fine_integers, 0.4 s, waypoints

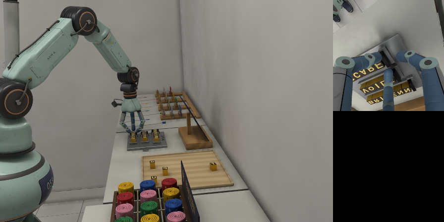R 350 402 847, 0 0 -100, 86 50 0, 30, tips 0 -22 145, 20 12 147, -20 11 145. Base. Camera 404 -1138 1326, 6 96 -25, 99 -8 -6
34972,40215,84669,-15641,-27220,-53,2995,0,-2211,14477,2042,1209,14680,-2006,1142,14485,0,0,0

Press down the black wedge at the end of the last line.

36427,40425,89184,-20176,-24075,-58,8122,0,-4784,14635,4070,2299,14670,-4223,2444,14596,-15,8,1
